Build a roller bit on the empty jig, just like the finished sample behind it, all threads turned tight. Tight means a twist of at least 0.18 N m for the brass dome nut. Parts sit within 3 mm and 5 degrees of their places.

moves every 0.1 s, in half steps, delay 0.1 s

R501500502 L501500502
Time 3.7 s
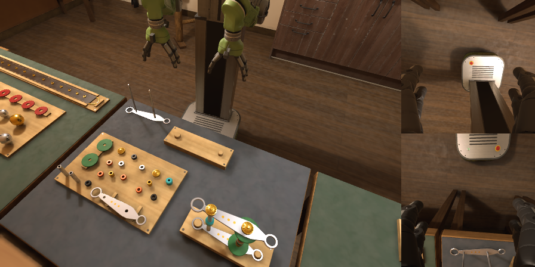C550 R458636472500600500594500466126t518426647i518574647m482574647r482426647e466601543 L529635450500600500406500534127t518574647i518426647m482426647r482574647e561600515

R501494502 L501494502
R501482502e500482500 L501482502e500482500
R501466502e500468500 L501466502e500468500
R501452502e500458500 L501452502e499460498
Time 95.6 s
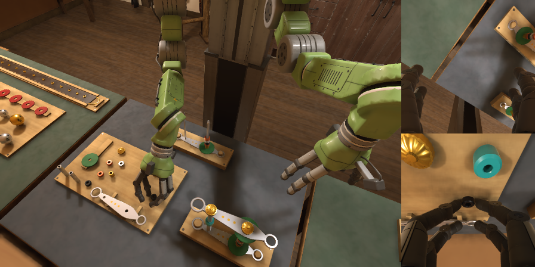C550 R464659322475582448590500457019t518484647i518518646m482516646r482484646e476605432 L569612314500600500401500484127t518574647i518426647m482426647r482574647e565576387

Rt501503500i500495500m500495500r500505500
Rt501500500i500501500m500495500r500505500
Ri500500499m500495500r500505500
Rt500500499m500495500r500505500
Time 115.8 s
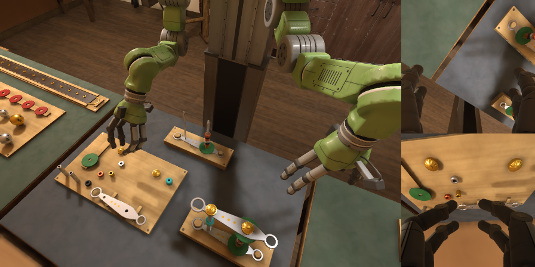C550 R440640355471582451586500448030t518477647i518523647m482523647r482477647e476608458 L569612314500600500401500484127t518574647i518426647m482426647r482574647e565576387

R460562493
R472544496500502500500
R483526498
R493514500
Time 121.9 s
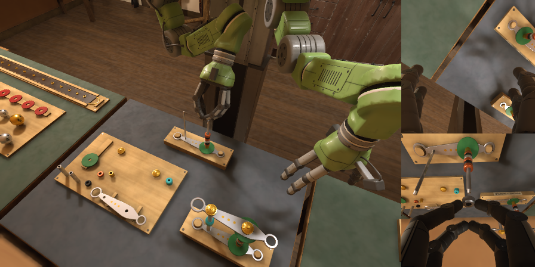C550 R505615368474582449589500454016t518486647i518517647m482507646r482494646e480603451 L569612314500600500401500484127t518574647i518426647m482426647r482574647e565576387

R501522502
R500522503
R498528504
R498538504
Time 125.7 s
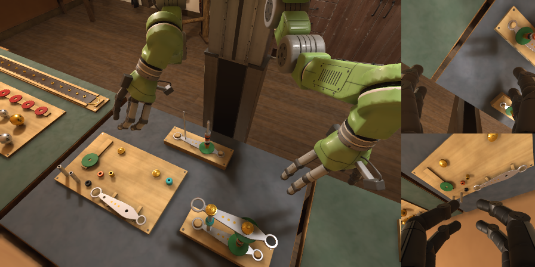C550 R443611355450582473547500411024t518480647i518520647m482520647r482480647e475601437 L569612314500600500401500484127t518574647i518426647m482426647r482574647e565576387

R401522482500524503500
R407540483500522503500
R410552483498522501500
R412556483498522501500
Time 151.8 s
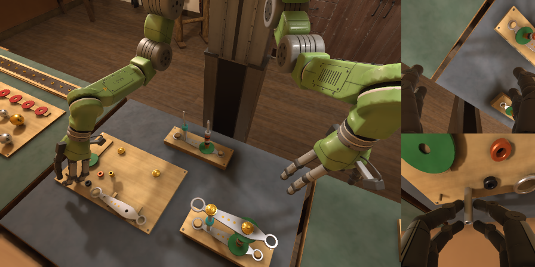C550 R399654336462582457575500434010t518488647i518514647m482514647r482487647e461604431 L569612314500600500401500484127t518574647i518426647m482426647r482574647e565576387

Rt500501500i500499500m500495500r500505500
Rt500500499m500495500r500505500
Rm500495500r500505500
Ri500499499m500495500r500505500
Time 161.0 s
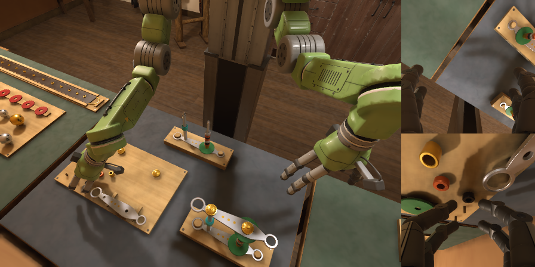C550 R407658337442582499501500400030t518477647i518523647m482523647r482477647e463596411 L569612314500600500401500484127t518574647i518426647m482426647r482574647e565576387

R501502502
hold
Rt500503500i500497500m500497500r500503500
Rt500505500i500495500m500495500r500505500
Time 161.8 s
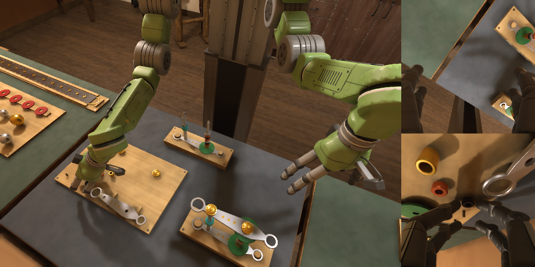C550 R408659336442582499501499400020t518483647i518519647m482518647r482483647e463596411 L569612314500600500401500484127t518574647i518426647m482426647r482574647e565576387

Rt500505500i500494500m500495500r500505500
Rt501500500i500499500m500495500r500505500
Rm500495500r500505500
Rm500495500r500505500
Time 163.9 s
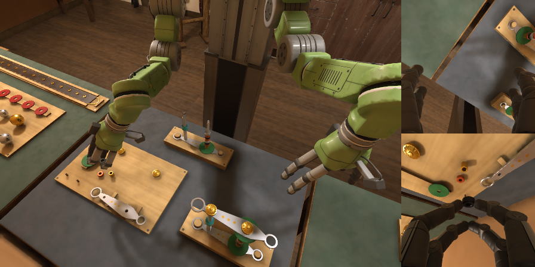C550 R427633343445582484527499404015t518486647i518517647m482506646r482494646e471603426 L569612314500600500401500484127t518574647i518426647m482426647r482574647e565576387

R579434528500472500500
R586440531500470500500
R590448533502470499500
R594458534502470499500
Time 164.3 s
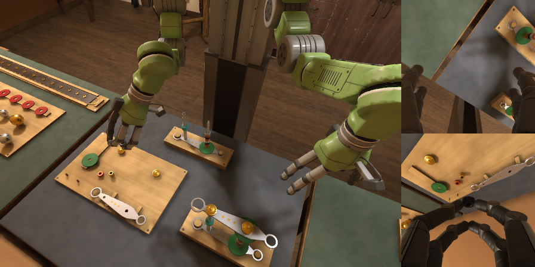C550 R445620348450582472548499412015t518486647i518517647m482506646r482494645e475604434 L569612314500600500401500484127t518574647i518426647m482426647r482574647e565576387

R599468535500470500500
R599482535500470500500
R601494534502470499500
R602498536502472499500
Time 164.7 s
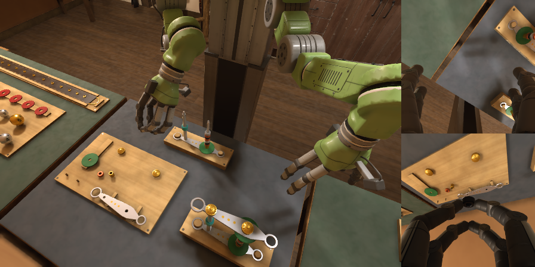C550 R467614355457581461567500425015t518486647i518517647m482506646r482494645e479604442 L569612314500600500401500484127t518574647i518426647m482426647r482574647e565576387

R603500537500472500500
R603502537500470500500
R601504537502472499500
R593504533502474499500
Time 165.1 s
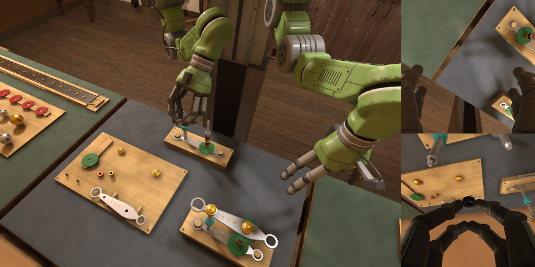C550 R492614363467582452582500443015t518486647i518517647m482506646r482494645e480605449 L569612314500600500401500484127t518574647i518426647m482426647r482574647e565576387

R578504527502478499500
R556504521502484499500
R534502515500490500500
R516500508t500506497i499491497m500494497r500506497
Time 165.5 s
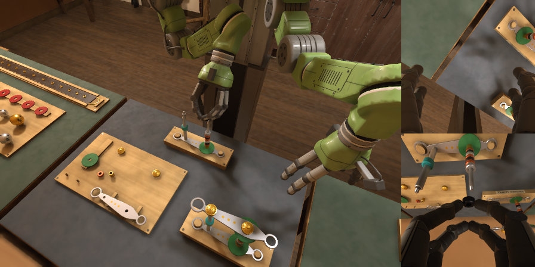C550 R504615367473582449588501453015t518486647i518517647m482506646r482494645e481605450 L569612314500600500401500484127t518574647i518426647m482426647r482574647e565576386

Rt500504498i499494498m500497499r500503499
R500500503500498497500
Rt500504499
R498498504500500500500
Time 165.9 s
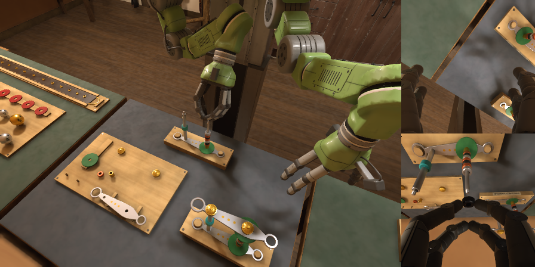C550 R506615367474582449589500455015t518486646i518517647m482506646r482494646e481605450 L569612314500600500401500484127t518574647i518426647m482426647r482574647e565576386

hold
hold
R497510502
R497518502
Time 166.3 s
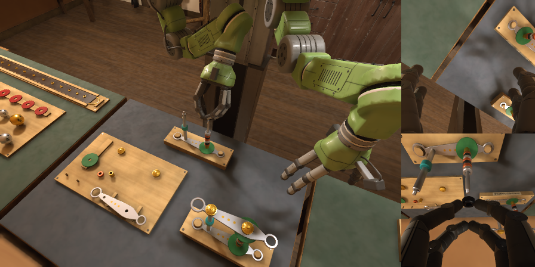C550 R506616368474582449589500455015t518486647i518517647m482507646r482494646e481605450 L569612314500600500401500484127t518574647i518426647m482426647r482574647e565576387

R497520502
R498520501
R498524501
R500530503
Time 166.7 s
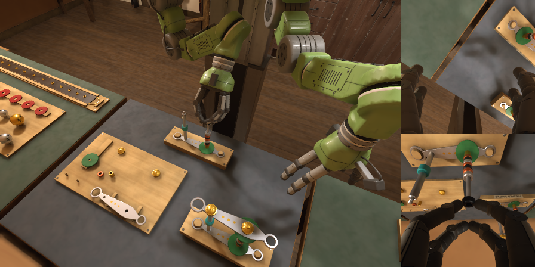C550 R505620367474582449589500455015t518486647i518517647m482507646r482494646e480606452 L569612314500600500401500484127t518574647i518426647m482426647r482574647e565576387

R500538503
R498544504
R498538504
R500524503t500504499i499496499m500498499r500503499
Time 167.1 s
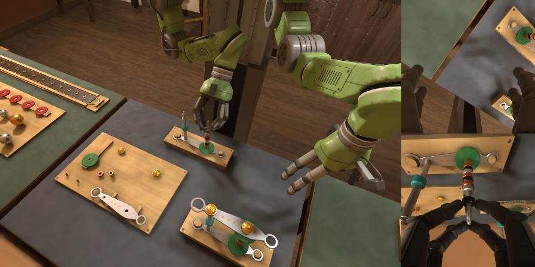C550 R505629367474582449589500455015t518486647i518517647m482507646r482494646e478608454 L569612314500600500401500484127t518574647i518426647m482426647r482574647e565576387

R500510503t500501500i500499500m500499500r500501500
Rt500499500i500501500m500501500r500499500
Rt500498500i500501500m500501500r500499500
Rt500498500i500502500m500502500r500498500
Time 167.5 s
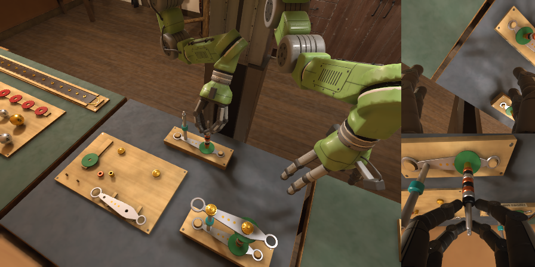C550 R505631367474582449589500455018t518485647i518518647m482507646r482493646e477608455 L569612314500600500401500484127t518574647i518426647m482426647r482574647e565576386

Rt500497500i500502500m500503500r500497500
Rt500495500i500505500m500508500r500492500
Rt500493499i500507499m500514500r500486500
Rt500496499i500505499
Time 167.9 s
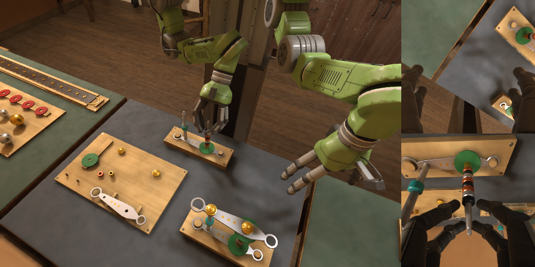C550 R505631367474582449589500455025t518480647i518521647m482512646r482488646e477608455 L569612314500600500401500484127t518574647i518426647m482426647r482574647e565576386

Ri500501500
hold
hold
R500484503500502500500i500499500
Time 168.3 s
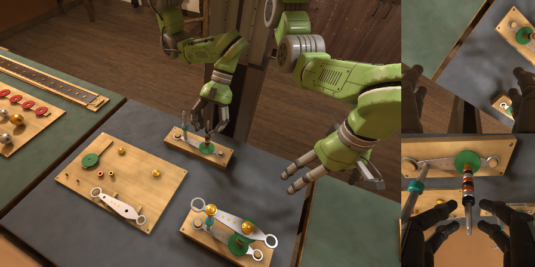C550 R505631367474582449589500455031t518477646i518524647m482522646r482478646e477608455 L569612314500600500401500484127t518574647i518426647m482426647r482574647e565576387

R500466503500504500500
R500440503500508500500
R497422502500510500500
R487424500500510500500
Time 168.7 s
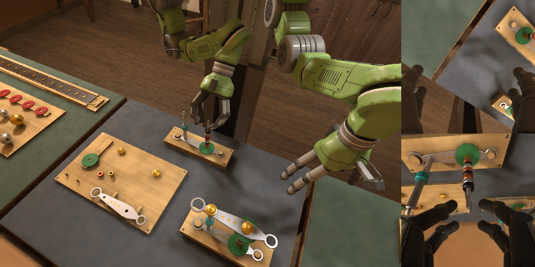C550 R505621367472582450587500451030t518477646i518523647m482523646r482477646e479607453 L569612314500600500401500484127t518574647i518426647m482426647r482574647e565576387

R475440496500512500500
R452466489500512500500
R427484483498512501500
R409494479498512501500
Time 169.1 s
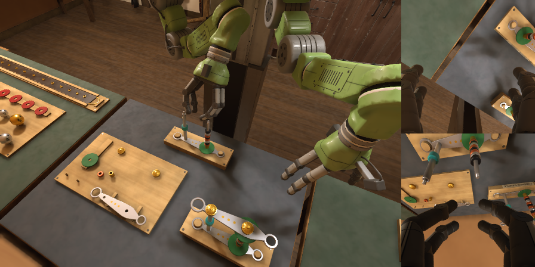C550 R497611365468582453583500444030t518477646i518523647m482523646r482477646e482604448 L569612314500600500401500484127t518574647i518426647m482426647r482574647e565576387

R402498476500512500500
R401498475500514500500
R402498476498514501500
R402498476500514503500
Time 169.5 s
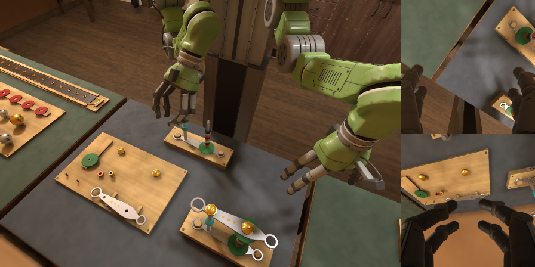C550 R476611360464582456577499436030t518477646i518523647m482523646r482477646e479604447 L569612314500600500401500484127t518574647i518426647m482426647r482574647e565576387

R402500476500514503500
R405506477498512501500
R409516476498512501500
R420538480498514501500
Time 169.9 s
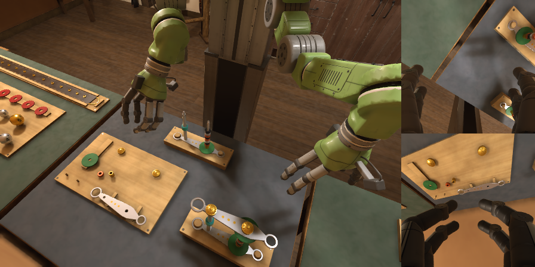C550 R455612354460582460571500429030t518477646i518523647m482523646r482477646e477605443 L569612314500600500401500484127t518574647i518426647m482426647r482574647e565576387

R430558483498514501500
R435570484498512501500
R436576485500512500500
R436578485500514500500
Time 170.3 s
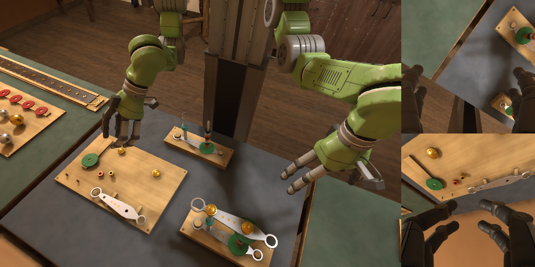C550 R439625350456582464563500423030t518477646i518523647m482523646r482477646e474607442 L569612314500600500401500484127t518574647i518426647m482426647r482574647e565576387

R438578484498514501500
R438578484498512501500
R438576484497512500500
R446568485497510500500
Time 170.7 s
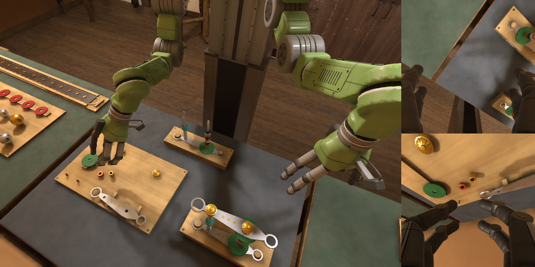C550 R425642346452582469555501417030t518477646i518523647m482523646r482477646e472607440 L569612314500600500401500484127t518574647i518426647m482426647r482574647e565576387

R456556488498508501500
R470538493498506501500
R483524498
R494510499500502500500
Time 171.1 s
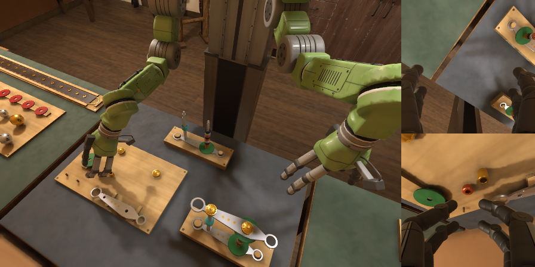C550 R416652344450582471550500413030t518477646i518523647m482523646r482477646e469607436 L569612314500600500401500484127t518574647i518426647m482426647r482574647e565576387

hold
hold
hold
R500512503
R500526503
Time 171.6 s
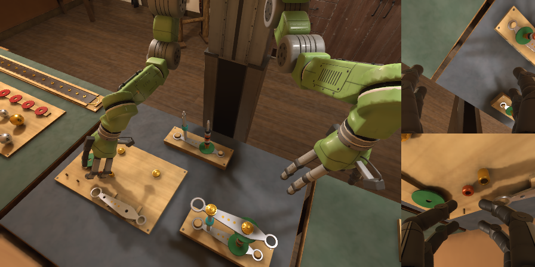C550 R416653344450582472549500413030t518477646i518523647m482523646r482477646e469607435 L569612314500600500401500484127t518574647i518426647m482426647r482574647e565576387

R500528503
R500520503
R500512503
hold
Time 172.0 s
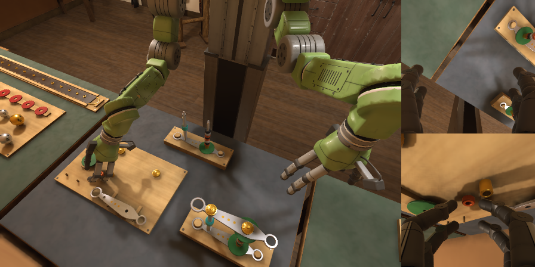C550 R415659344450582472549500413030t518477646i518523646m482523646r482477646e469607435 L569612314500600500401500484127t518574647i518426647m482426647r482574647e565576387

hold
Rt500502500i500498500m500498500r500502500
Rt500504500i500496500m500496500r500504500
hold
Rt500504500i500496500m500496500r500504500
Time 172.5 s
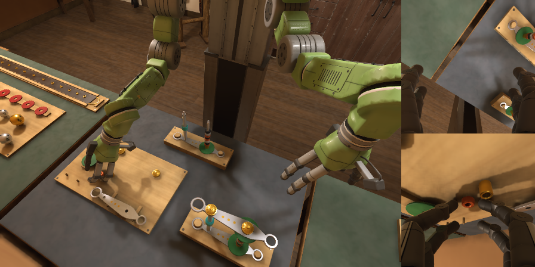C550 R415659343450582472549500413027t518479646i518522646m482521646r482479646e469607435 L569612314500600500401500484127t518574647i518426647m482426647r482574647e565576387

Rt500504500i500495500m500496500r500504500
Rt500504500m500496500r500504500
Rt500504500i500495500m500496500r500504500
Rt500504500i500495500m500496500r500504500
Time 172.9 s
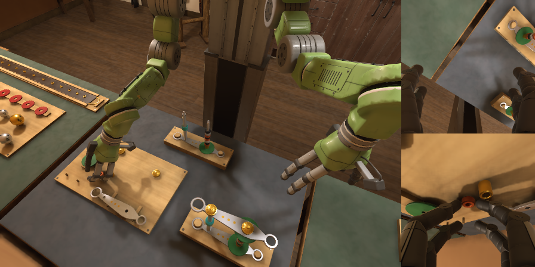C550 R416659343450582472549500413019t518484646i518519647m482517646r482484646e469607435 L569612314500600500401500484127t518574647i518426647m482426647r482574647e565576387

Rt500499500i500499500m500496500r500504500
Rm500496500r500504500
Rm500496500r500504500
Rm500496500r500504500
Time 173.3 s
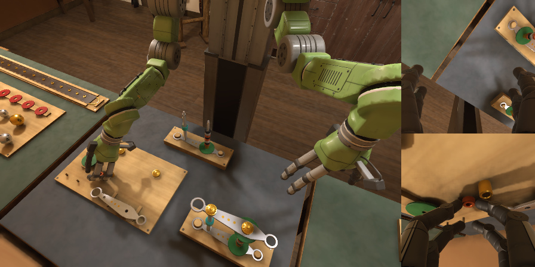C550 R416659343450582471549500413018t518484646i518519647m482512646r482488646e469607435 L569612314500600500401500484127t518574647i518426647m482426647r482574647e565576387

Rm500496500r500504500
Rm500496500r500504500
Rm500496500r500504500
Rt500502500i500496499m500498499r500502499
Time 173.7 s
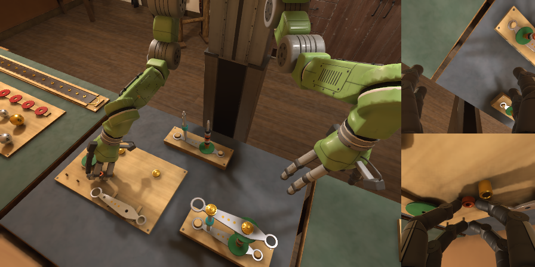C550 R416659343450582472549500413019t518484646i518519647m482507647r482493646e469607435 L569612314500600500401500484127t518574647i518426647m482426647r482574647e565576387

Rt500506498i500491497m500493496r500507496
Rt500507497i500488496m500491495r500509495
Rm500491496
Rt500506498
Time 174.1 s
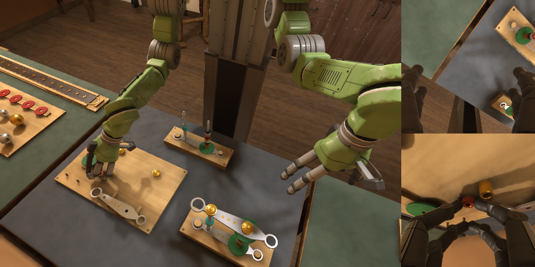C550 R415659343450582472549500413015t518486646i518517646m482506645r482494645e469607435 L569612314500600500401500484127t518574647i518426647m482426647r482574647e565576387

Rr500508497
hold
hold
R501486504
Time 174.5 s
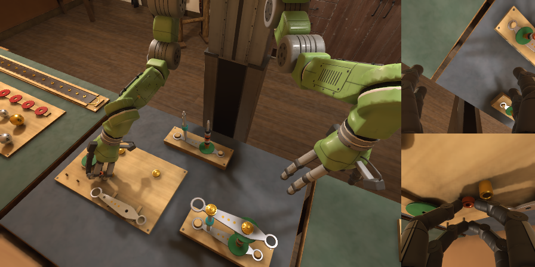C550 R415659343450582472549500413015t518486646i518516646m482506646r482494646e469607435 L569612314500600500401500484127t518574647i518426647m482426647r482574647e565576387

R506468505500498500500
R522446506498494501500t500504499i500494499m500495498r500505498
R541432511500490500500t500503499i500496499m500497499r500503499
R556426518500488500500
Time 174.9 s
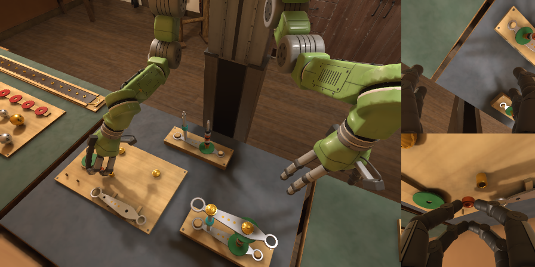C550 R420649345451582469553500415016t518485646i518517646m482506646r482494646e470607438 L569612314500600500401500484127t518574647i518426647m482426647r482574647e565576387

R563424520500486500500i500495498m500495498r500504498
R566424521500486500500t500504499i500493498r500506498
R567426519500484500500t500505498m500493497r500507497
R569430518502484499500t500506498i500492497m500492497
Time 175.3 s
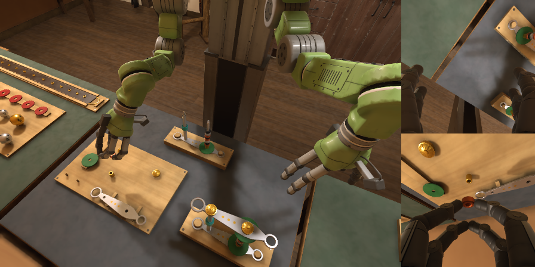C550 R433634348454582465561500421016t518485646i518516646m482506646r482494646e473608442 L569612314500600500401500484127t518574647i518426647m482426647r482574647e565576387

R571432521502484499500t500507497i500491497m500491496r500508496
R577436522500484500500
R581444524500484500500i500490497r500509496
R586454525502484499500
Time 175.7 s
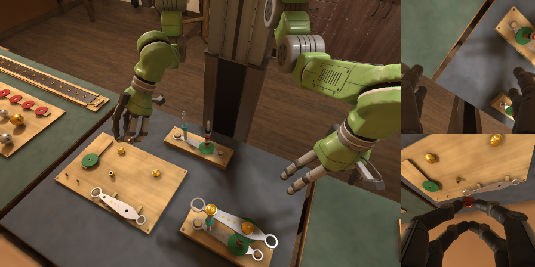C550 R449620352459581459570500429015t518486646i518516646m482506646r482494646e475607445 L569612314500600500401500484127t518574647i518426647m482426647r482574647e565576387

R592466526502484499500
R595478526500484500500
R596490528500484500500
R597498529502484499500
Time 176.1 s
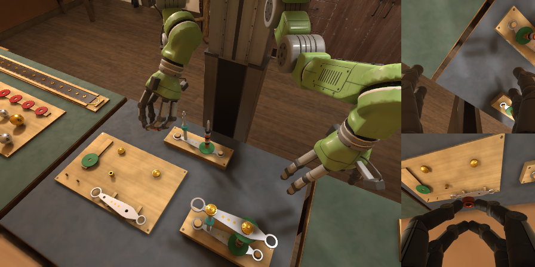C550 R469614358464581455578500438015t518486646i518516647m482506646r482494646e477606448 L569612314500600500401500484127t518574647i518426647m482426647r482574647e565576387

R597500529502484499500
R597502529500484500500
R596504528499484498500
R585504526500486497500
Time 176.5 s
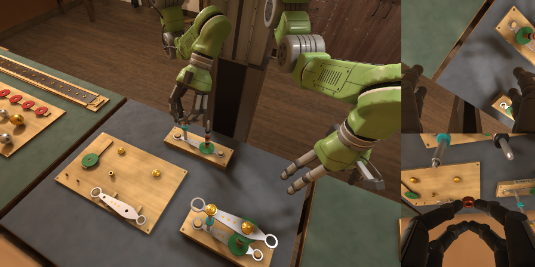C550 R490614363469581451585501447015t518486646i518516647m482506646r482494646e479606450 L569612314500600500401500484127t518574647i518426647m482426647r482574647e565576387

R568502521502488499500
R549502515500492500500
R530502510500494500500t500505498i500491497m500493497r500507497
R512500506t500503499i500495498m500496498r500504498
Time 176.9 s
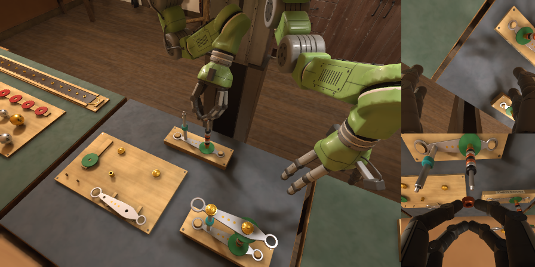C550 R505615367473582449589501454015t518486646i518516647m482506646r482494646e481605450 L569612314500600500401500484127t518574647i518426647m482426647r482574647e565576386

R502498503
R500498503500500497500
hold
hold
